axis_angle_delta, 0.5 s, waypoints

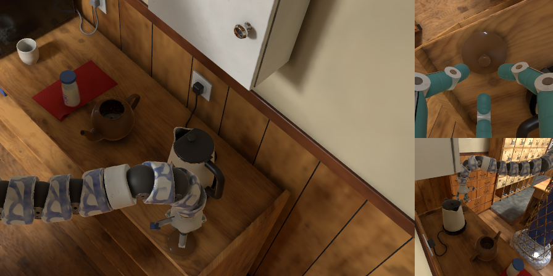R 772 -574 101, 0 0 -100, 79 62 1, 39, tips 0 -28 147, 24 14 147, -24 14 146. Camera 329 -906 1459, 44 31 -84, 69 -71 10

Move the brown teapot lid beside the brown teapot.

position: 0.1 0.0 -6.2; rotation: -0.60 0.22 -0.77 0.6; gripper: 3.8; thumb: 0.0 0.0 0.0; index: 0.0 0.0 0.0; middle: 0.0 0.0 0.0
